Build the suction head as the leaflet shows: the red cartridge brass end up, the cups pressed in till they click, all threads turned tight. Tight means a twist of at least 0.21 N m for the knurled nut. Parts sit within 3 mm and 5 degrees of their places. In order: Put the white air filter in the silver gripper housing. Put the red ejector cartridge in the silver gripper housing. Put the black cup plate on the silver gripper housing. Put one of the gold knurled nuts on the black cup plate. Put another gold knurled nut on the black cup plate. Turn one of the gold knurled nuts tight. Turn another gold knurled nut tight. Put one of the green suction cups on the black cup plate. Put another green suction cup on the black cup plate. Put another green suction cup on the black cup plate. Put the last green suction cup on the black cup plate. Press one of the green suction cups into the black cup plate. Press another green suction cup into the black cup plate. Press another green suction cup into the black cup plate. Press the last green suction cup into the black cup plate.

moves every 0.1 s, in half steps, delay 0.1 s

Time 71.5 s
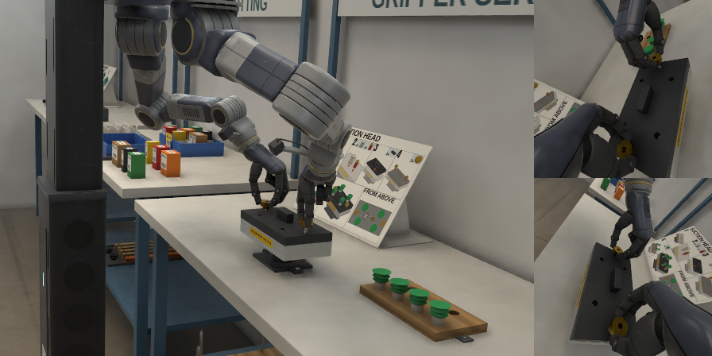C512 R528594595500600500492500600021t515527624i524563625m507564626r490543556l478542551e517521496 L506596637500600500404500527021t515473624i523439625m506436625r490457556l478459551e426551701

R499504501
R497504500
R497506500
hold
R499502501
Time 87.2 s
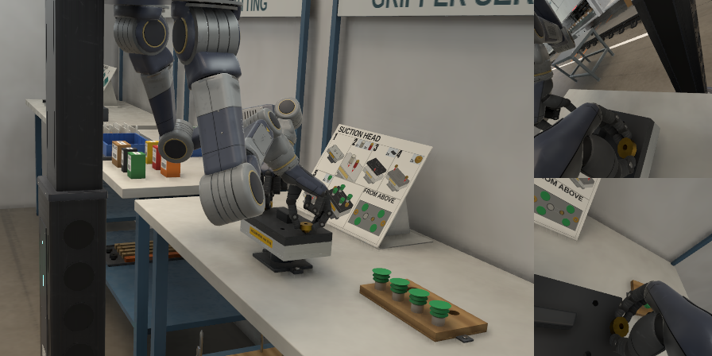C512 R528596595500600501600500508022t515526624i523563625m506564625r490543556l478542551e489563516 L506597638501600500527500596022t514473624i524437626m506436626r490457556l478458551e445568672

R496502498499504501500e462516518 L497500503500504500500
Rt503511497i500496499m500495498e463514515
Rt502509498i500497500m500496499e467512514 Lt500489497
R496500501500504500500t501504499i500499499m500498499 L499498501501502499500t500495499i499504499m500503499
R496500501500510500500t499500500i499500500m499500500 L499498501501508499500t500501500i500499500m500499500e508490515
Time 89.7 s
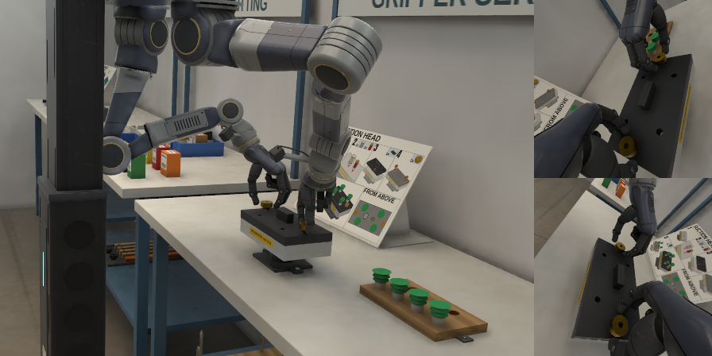C512 R528597595500600499488501599037t515521624i523572625m506573625r490540566l478539559e529504504 L506597639500600500402500522037t515479624i524427625m506427625r490460566l479461560e412572631

R496498501501446501500e489562502 L497500500501448499500
R499500501500440500500t500504500i500497500m500495500 L497500503500442500500t500497500i500504500m500505500
R497500503499418499500 L498502504499420501500
R497500503499402499500t500504500i500497500m500495500e552510572 L499502501500402500500t500497500i500504500m500505500
R499498501500402500500t500503500i500497500m500495500 L497498500501402499500t500497500i500504500m500505500e527490462
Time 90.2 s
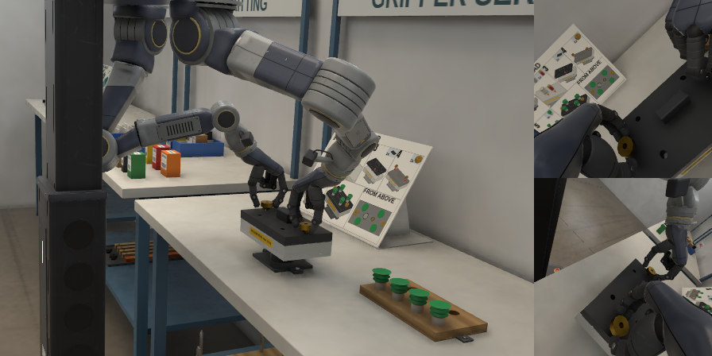C512 R527597595500600500430500571030t515524624i523570625m506569625r490540566l478539559e529519507 L506597639499600499409499459031t515477624i524430625m506432625r490460566l479461560e407568619

R499498501500410500500t500499500i500497500m500495500 L497496500501410499500i500504500m500505500e543502482
R499498501500440500500t500498500i500497500m500495500 L497498503501440499500t500497500i500504500m500505500e537502490
R497498500i500497500m501500500 L497500503500476500500t500497501i500504501m500500499
R496500498499496499500t500501500i500501500m500499500 L496500501t500501500i500504500
Rt500506500i500499500m500497499r500500499 Li500505500m500499500
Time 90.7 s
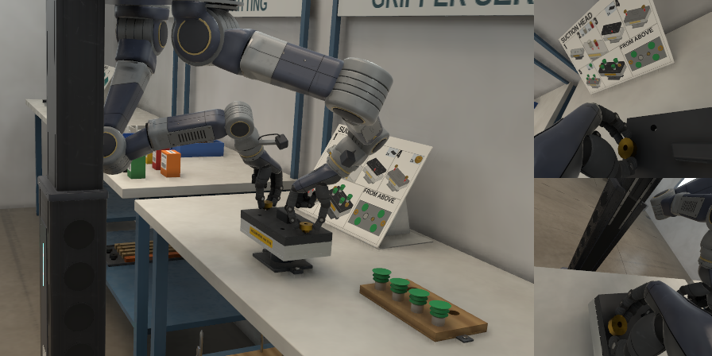C512 R528597595499600501403499524027t515523624i523567625m506565625r490540566l478539559e539518523 L506597639500600500444500417025t515475625i524436626m507435625r490460566l479461560e414566613

Rt501511498i500496499m500495498r500500497l501501498 Lt500495499i499503499m500503500
R500498500500504500500t501510498m500494498 L497500500500504500500t500489498i499505498m500506499r500500497l501499498
R497500500500538500500t501506498i500498499m500495498r500500497l501501497 L494502500500538500500t500492499i499504499m500504499
R497500500499582499500t500506498i499497499r500500497e459504426 L494502500500580500500t500492499i499505499r500500497l501500497
R497498500499600499500t501508498i499496499m500494498r500500497l500500498e450496416 L497500500500600500500t500491498i499506498m499504498r500500497l500500497
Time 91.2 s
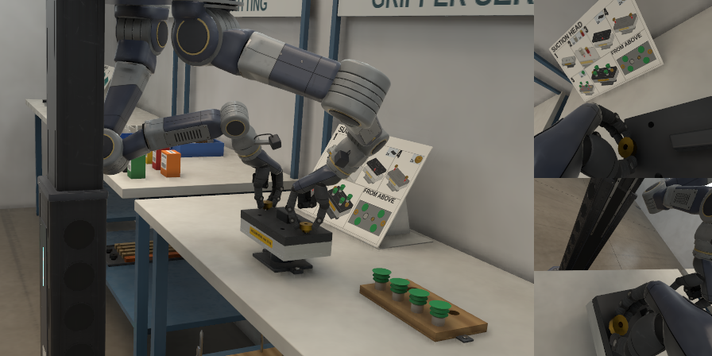C512 R528597595500600500410500543023t515527624i524566625m506564625r490540563l479540556e537519520 L506597639500600500428500430023t516474624i524436626m507436625r490460564l479460558e412567617

R497498500500600500500t502510498r500500497l500500498e447492421 L497500500499602501500t500490498i499507498m499505498r500500497
R497498500501590499500t503511497i499496499m499493497r500500497l500500498 L497500500500590500500t500489497i499508497m500506498r500500497l500500498
R497498500501576499500l500501498e472474461 L499500501501574499500t499488497i498509497m500507498r500500497l501499498
R497498500500566500500t503512497i499494499m500492497r500501497l500501498 L497498500499566499500t499487497l501499498
R497498500500562500500l500501498e481486477 L496498501499564499500r500499497l500499498
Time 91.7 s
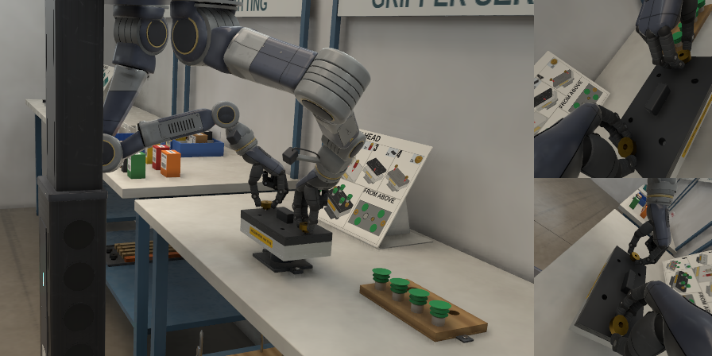C512 R528597594500600500472500596022t514528623i523566625m506563625r490540559l479541553e525515502 L506597638500600501400500506022t516473624i524436625m506436625r490460559l479460554e408571629

R494498500500562500500e463522471 L497498503500562500500l500500498
R493498501503562500500r499501499l500501499 L497498503500560500500l500499498
R493500501501560499500 L496500501500558500500
R493500501500566500500 L496500501500566500500m500507497r500499499l500499499
R493500501499580501500r500501499 L497500503500580500500
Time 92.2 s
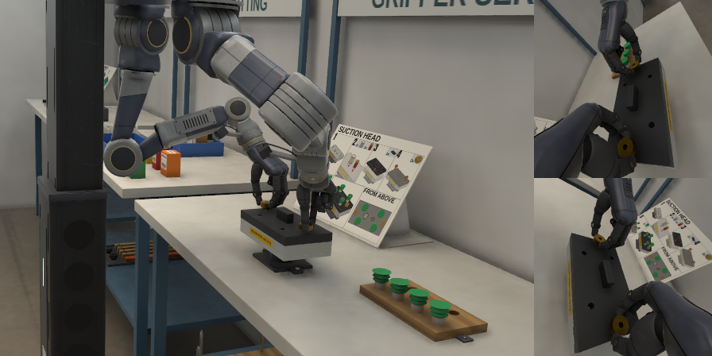C512 R528597594500600500529500596021t514528623i523565625m507563625r490542556l478542551e512525494 L506597638500600501421500561022t515473624i523436625m506436625r490459557l479459551e416574640

R494500503499590501500 L497500503499588501500
R494500503497598500500e414614563 L497500503499596501500i499508498r499498499
R494498503497602500500t505511497r500501500e475580574 L497500503500602500500e583476597
R497498503500606500500e513566588 L497500503500604500500
R496498504500602500500 L497500503501598501500
